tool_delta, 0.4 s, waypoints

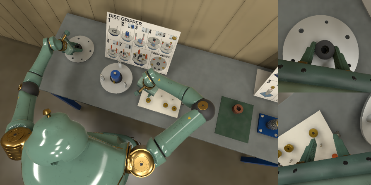R 47 1063 305, -10 99 -9, -82 -3 57, 44. L -389 1121 633, 46 81 36, 61 1 -79, 44. Base. Camera 2007, 1 96 28, 100 -1 0

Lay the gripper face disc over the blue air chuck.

R510465516508487456500 L500500500501500500491 B500500500
